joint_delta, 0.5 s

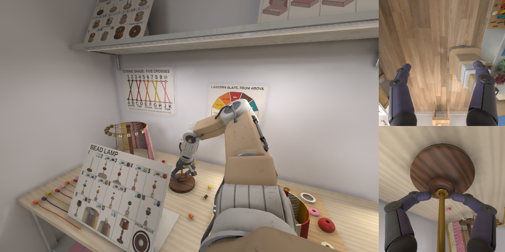R joints -12 108 -19 89 -41 3 45, 335 -684 44, 29 -22 -93, 61 79 0, 37, tips 0 -28 130, 0 25 130. L joints 141 28 -136 76 -84 44 -147, 434 362 254, 0 0 -100, 0 -100 0, 126, tips 0 75 146, 0 -74 147. Torso joints 438. Base. Head -69 19. Camera 60 -89 550, 34 -88 -33, -93 -36 0

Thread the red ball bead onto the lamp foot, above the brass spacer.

R633544371592508488535498t500502500i500500500 L500501500501500500500500 B500500500 E500501
